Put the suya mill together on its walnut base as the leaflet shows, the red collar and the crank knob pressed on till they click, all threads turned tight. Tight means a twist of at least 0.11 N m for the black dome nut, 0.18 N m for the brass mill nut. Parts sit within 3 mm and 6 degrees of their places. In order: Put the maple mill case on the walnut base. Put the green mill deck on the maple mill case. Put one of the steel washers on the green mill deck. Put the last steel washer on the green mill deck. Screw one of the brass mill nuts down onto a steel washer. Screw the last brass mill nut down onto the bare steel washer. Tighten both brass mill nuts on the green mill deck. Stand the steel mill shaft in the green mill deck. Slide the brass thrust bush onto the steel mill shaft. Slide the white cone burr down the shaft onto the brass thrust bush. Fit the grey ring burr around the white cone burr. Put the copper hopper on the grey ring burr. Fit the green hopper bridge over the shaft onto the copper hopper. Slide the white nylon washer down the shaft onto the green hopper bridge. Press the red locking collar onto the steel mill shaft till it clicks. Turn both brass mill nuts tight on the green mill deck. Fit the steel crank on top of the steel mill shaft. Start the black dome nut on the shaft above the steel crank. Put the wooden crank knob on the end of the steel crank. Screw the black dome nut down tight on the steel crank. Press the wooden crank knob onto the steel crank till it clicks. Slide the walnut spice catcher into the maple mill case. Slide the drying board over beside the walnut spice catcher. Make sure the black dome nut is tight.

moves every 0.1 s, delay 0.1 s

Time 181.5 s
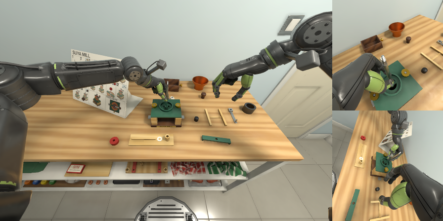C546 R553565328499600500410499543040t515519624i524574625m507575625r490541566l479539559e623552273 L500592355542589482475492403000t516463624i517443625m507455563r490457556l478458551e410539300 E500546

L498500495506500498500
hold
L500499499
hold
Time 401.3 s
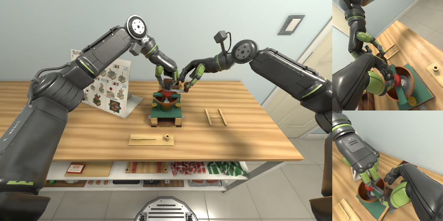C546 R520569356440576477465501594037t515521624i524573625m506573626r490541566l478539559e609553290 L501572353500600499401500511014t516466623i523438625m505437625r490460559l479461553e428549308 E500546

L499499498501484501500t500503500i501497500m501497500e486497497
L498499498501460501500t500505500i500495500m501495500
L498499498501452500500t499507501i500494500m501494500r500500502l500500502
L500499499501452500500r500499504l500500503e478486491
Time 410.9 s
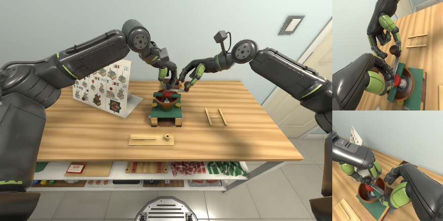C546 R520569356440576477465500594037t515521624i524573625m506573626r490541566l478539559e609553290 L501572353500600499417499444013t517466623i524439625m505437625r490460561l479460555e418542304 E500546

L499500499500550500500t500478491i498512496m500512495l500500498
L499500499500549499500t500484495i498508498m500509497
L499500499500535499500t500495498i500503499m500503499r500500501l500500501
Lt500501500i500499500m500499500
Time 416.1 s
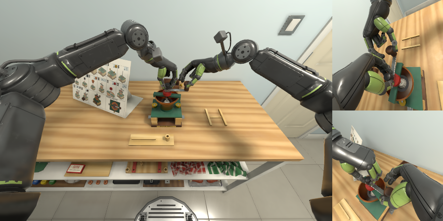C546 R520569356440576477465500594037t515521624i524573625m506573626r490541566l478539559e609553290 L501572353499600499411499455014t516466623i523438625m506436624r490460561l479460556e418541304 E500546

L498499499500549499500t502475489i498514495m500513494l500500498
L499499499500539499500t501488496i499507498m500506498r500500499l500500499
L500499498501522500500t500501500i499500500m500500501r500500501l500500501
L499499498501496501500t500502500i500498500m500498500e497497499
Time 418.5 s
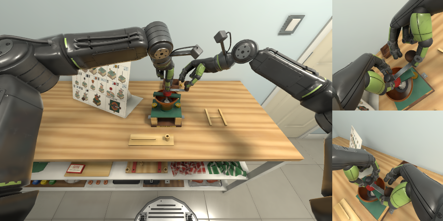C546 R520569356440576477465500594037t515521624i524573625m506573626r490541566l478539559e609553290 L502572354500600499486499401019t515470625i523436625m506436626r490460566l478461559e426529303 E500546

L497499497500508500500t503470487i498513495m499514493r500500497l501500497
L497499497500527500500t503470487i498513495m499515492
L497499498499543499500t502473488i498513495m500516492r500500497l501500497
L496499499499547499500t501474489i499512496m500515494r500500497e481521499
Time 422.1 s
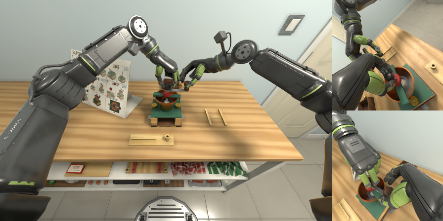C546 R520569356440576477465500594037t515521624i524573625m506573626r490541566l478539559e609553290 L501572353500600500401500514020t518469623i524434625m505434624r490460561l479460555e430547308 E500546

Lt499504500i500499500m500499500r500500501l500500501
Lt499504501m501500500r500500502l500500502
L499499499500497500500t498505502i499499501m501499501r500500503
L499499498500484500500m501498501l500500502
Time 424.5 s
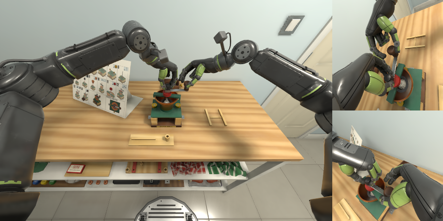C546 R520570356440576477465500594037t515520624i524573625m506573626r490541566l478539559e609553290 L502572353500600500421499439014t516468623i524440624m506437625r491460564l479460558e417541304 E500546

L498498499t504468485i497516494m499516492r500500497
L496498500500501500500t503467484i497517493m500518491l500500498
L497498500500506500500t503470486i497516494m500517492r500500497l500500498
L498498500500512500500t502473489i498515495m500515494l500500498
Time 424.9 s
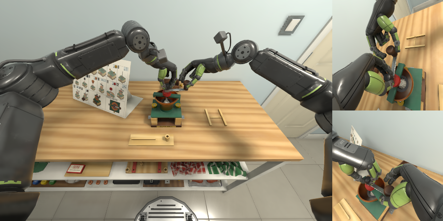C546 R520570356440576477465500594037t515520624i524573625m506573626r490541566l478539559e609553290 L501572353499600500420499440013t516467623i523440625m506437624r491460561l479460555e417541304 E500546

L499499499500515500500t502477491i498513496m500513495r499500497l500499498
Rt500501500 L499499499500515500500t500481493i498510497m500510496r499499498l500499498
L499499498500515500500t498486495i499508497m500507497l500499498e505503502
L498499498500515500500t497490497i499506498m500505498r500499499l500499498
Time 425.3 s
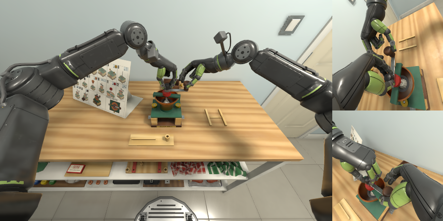C546 R520570356440576477465500594038t515519625i524573625m506573626r490541566l478539559e609553290 L501572353499600500409499459014t518467624i523439625m506438625r490460558l478459552e418544305 E500546

L498499498500515500500t496493498i499505498m500504498r500499499
Rt500503500 L499499499500515499500t496491498i499506498m501505498r500499499
L499499499500511499500t496487496i499508498m500508497r500498499
L499499498500507500500t497481493i498510497m500511496
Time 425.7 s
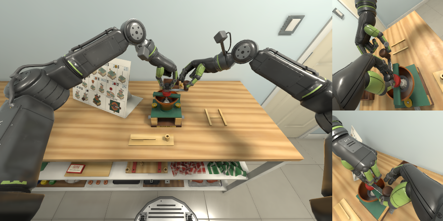C546 R520569356440576477465500594038t516520625i524573625m506573626r490541566l478539559e609553290 L501572353500600500402500479014t518467624i524440625m506437625r490458556l478458551e421545306 E500546

Rt499503499 L499499498500506500500t496483494i498508497
L499499498500505500500t495485495i499506498m501509497
L499499498500505500500t494488496m501508497
Rt498503499 L499499499500505500500t494489496i499505498m501507497
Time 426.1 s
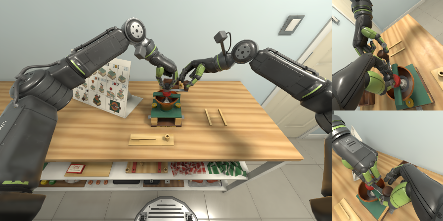C546 R520569356440576477465500594038t516520624i524573625m506573626r490541566l478539559e609553290 L501572353500600500401500487012t518466624i524441625m505437625r490457556l478458551e423546306 E500546

L499499499500506500500t493491497i499504499
L499499499500500500500t493493497i499503499m501506498
Rt499503500
Lt493492497
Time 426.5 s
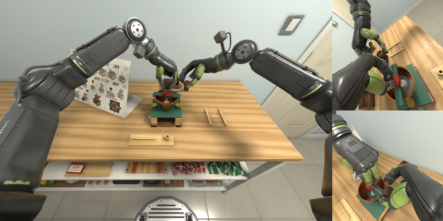C546 R520569356440576477465500594037t515521624i524573625m506573626r490541566l478539559e609553290 L501572354500600500401500490014t517467624i523441625m506437625r490457556l478458551e424546307 E500546

hold
R499499499
L499499498500500500500t493491497m500508497
R499491498 L499499498500493500500t494485495i499506498m500510496
R499481497 L498499498500483500500
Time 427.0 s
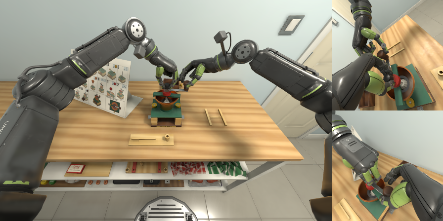C546 R520569356440576477465501594037t515521624i524573625m506573626r490541566l478539559e609553290 L501572354500600500401500487014t516467624i523441625m506437625r490457556l478458551e423546307 E500546

R502479492 L498499498501485500500m500511495
R506486485 L499499499501493500500t497486496i499503499m500510496
R508494483t500499500 L500499499t501488496i500501499m500509496
R508498485t501498500 Lt502489497i500499500m500508497
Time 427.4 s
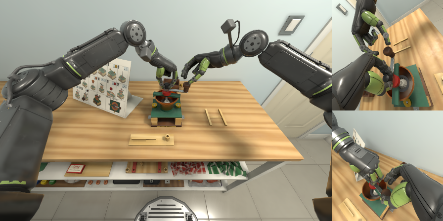C546 R523563352440577478465500594035t514523624i524573625m506573626r490541566l478539559e611550288 L501572353500600501404500471013t511467623i523444624m506436626r490457556l478458551e420545305 E500546

R505500490 Lt502491497
Lt502490497i500501500m500511496
R498499498 Lt502489497
Lt502487496i499503499m499512495
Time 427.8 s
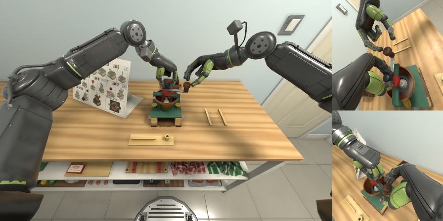C546 R524563349440576478465500594037t515521624i524573625m506573626r490541566l478539559e614551285 L501572354500600501404500471013t512467623i524443624m507435626r490457556l478458551e420545305 E500546

Lt502488496i499502499m499511495
Lt502487496i499503499m499512495
Lm500512495
R497498500 Lt503484495i499504499m500514495
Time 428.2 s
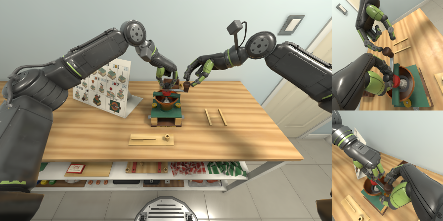C546 R524563349440576477465500594037t515521624i524573625m506573626r490541566l478539559e614551285 L501572354500600501404500471013t513467623i523443624m506436625r490457556l478458551e420545305 E500546

hold
R498499499 Lm499513495
Lt502486496i500503499m499511496
Lt502488496i500502499m499510496
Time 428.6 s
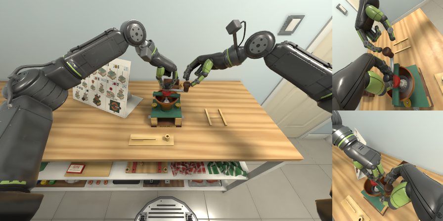C546 R524563349440576477465500594037t515521624i524573625m506573626r490541566l478539559e613550286 L501572354500600501404500471013t514467624i523443624m507436625r490457556l478458551e420545305 E500546

Lt502489497i500501500m499509497
Lt502492498i499500500m499508497
R499499496 Lm500508497
R499500494 Lt501493498
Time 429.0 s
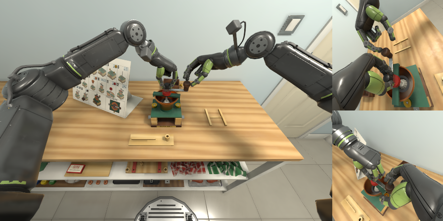C546 R524563349440576477465500594037t515521624i524573625m506573626r490541566l478539559e613551286 L501572354500600501404500471013t515468624i523442625m506436626r490457556l478458551e420545305 E500546

R499500493
R499501494 L498499499m500509497
R499501497 L497499499t501491498m500509496
R499502499 L497499499m500510496
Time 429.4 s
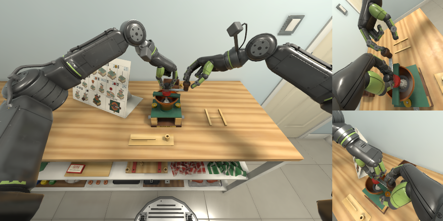C546 R524563346440576477465500594037t515521624i524573625m506573625r490541566l478539559e614551284 L501572354500600501404500471014t515468624i523442625m506436626r490457556l478458551e420545305 E500546

R498503499 L496499499m500509497
R498504499m500501500 L495499499t500492498m499508497
R499505499 L494499500t500494499
R499506499 L494499500t500496499i500502500m500508497
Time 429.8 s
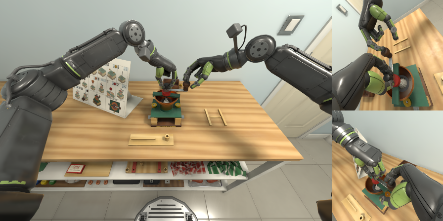C546 R523564347439576478465500594036t515521624i524573625m507572625r490541566l478539559e614551285 L500572354500600501404500471014t515466624i524441625m506435626r490457556l478458551e419546306 E500546

R498507499 L494499500t500498499i500502500m500508497
R498508499m499502501 L493500500t499500500i500501500m500507498r500500501l501501501
R498508499 L493500500t499501500m500507498r500501502l501501502
R498509499m498503502 L493500501r500501503l501501503
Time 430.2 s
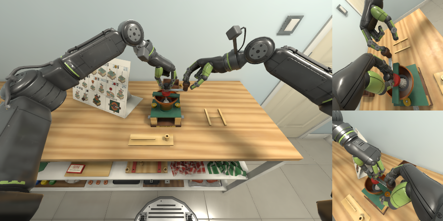C546 R523564347439576479465499594036t515521624i524573625m507571624r490541566l478539559e614552285 L499572354500600501404501471016t515466624i525439626m506433627r490457557l478459551e418546306 E500546

R498510499m498503503 L492500501i499503499m500507498r500501503
R498511498m498504503 L492500501t500501500i499501499m500507498r500502508l501502507
R497512498m498504504 L491501501m500509498
R497513498m498505504 Lm499512497l500501504
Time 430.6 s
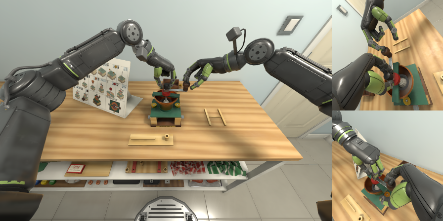C546 R523565347438576479466498594036t515521624i524573625m507571624r490541566l478539559e614552285 L498572354500600501404501472020t515467624i525435626m507429628r490460563l479461557e418546306 E500546

Rm497505504 Li497506498m499515496
Rm497507504 Li497507498m499517495
R498500500500500500500 L498500500500500500500i497508498m499519494
Rm497507504 Li497509498m499520493
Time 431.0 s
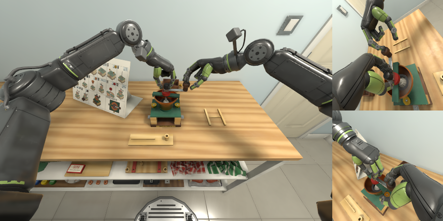C546 R523565348438576480466497594036t515521624i524573625m507571624r490541566l478539559e614553285 L498572354501600501404501472020t515467624i524435626m506430628r490460566l479461559e417546306 E500546

L496499500i498507498m499518493
R498505498 Lm500516493
Rm498501501 Lt500500501i499505498m500516493
Rm498500501 Lm500516492
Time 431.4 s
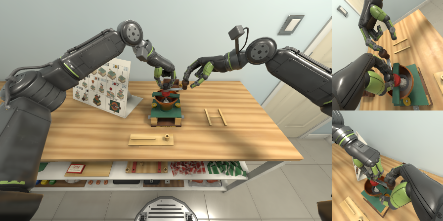C546 R524563348437576481466495594039t515521624i524573625m506577627r490541566l478539559e615552284 L499572353501600501404501472016t515469624i523439625m506436626r490460566l479461559e418546305 E500546

R498505498m498499501 L497499500t500498500m500516492
R498504498m498498500 L498499500
R499503498 L499499501m500516492
R499502498m499498500 L500499501t500502499i499498499m499511493
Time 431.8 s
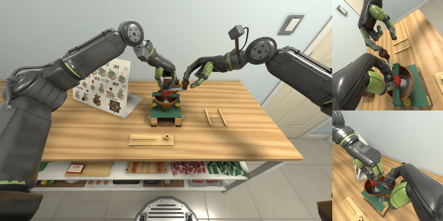C546 R524563347438576481466495594038t515521624i524573625m506575627r490541566l478539559e615552284 L500572353501600501404501472016t515470625i523440624m507438625r490460566l479461559e418546305 E500546

R499501498m499498500 Lt500508499i499490500m499502495
R499500499 Lt499508499i500488500m500499496
R498498499m500499499 Li500490501m500494500
R498496498 L500498498t500502500i501496501m500494501
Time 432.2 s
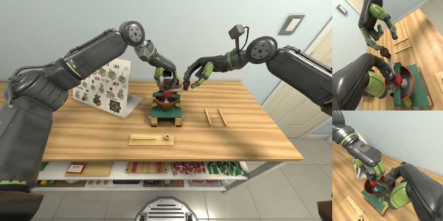C546 R524563347438576480466497594037t515521624i524573625m505573626r490541566l478539559e615552283 L500572354500600501404501472029t515479624i523430624m507439620r490460566l479461559e420546305 E500546

R499495498 Lm500492503
R499495498m501501500 Lt500499500m500492504
R499495499
R499495499
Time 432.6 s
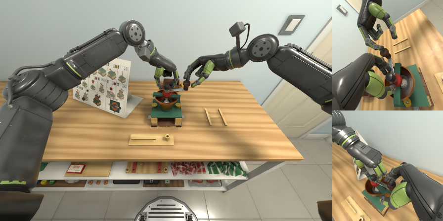C546 R524562347438576480466497594037t515521624i524573625m506573625r490541566l478539559e615552284 L501572354500600501404501472036t515479624i523427625m506429624r490460566l479461559e420546305 E500546

hold
Lm500499500
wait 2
R499488499 L499482499
R499478499 L496467498
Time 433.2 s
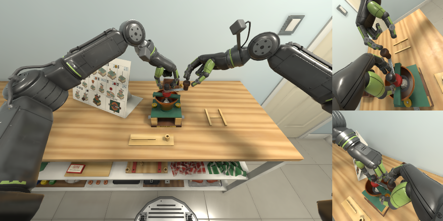C546 R524561347438576480466497594037t515521624i524573625m506573625r490541566l478539559e615551284 L501572354500600501404501472036t515479624i523427625m506427625r490460566l479461559e420546305 E500546

R499476498 L483470490500498500500
R499481498 L468482483500496500500
R498488498 L456492479500496500500e460499482
L451500477500496500500e454503476
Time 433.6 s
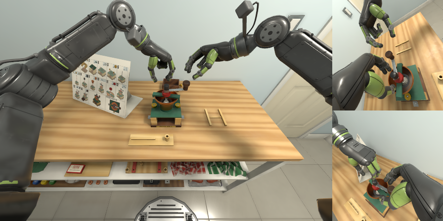C546 R524553347438576480466497594037t515521624i524573625m506573625r490541566l478539559e613548285 L493561350500600501405501469036t515479624i523427625m506427625r490460566l479461559e414542303 E500546

L450504475499496500500
L451504475499496500500
L452504476499497500500
L454504477500497501500
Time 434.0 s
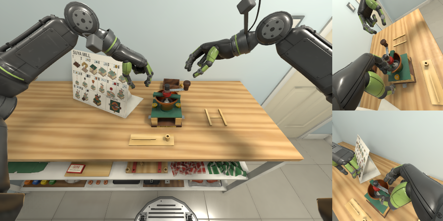C546 R524552347438576480466497594037t515521624i524573625m506573625r490541566l478539559e613547285 L473562340501600501407501463036t515479624i523427625m506427625r490460566l479461559e395544291 E500546

L458504479500497501500
L464502481499497500500
L471502485499498500500e482501475
L477501488500498501500e486500479
